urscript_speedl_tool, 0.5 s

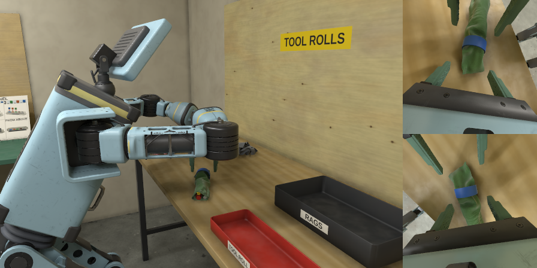R -1 430 1191, 1 97 22, 100 0 -7, 78. L 1 458 1287, -5 81 -58, -100 -1 8, 87. Base. Camera 501, -1 24 97, 100 2 0

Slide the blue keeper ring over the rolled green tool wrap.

speedl(in_tool([0.012, 0.000, 0.003, 0.00, 0.00, 0.00]), a=5) # right
rq_move(75) # right
speedl(in_tool([-0.005, 0.002, 0.003, 0.01, -0.01, 0.01]), a=5) # left
rq_move(54) # left
set_base([0.000, 0.000, 0.000])
